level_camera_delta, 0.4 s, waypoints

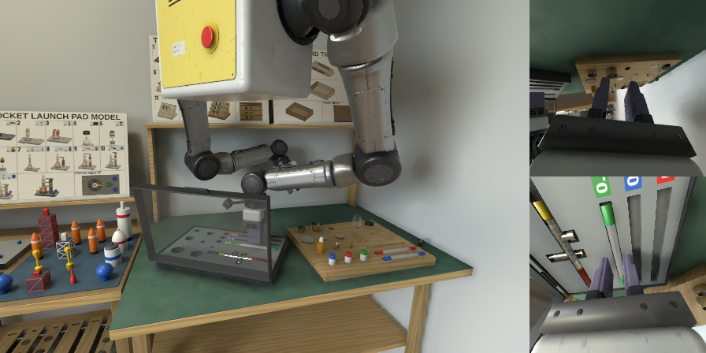R -21 362 758, 0 100 0, 25 0 97, 19. L 123 281 1039, 40 82 -41, 90 -29 31, 26. Base. Camera 422, 0 22 98, 100 -2 0

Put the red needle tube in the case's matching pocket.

R578446472500542500505 L500500500
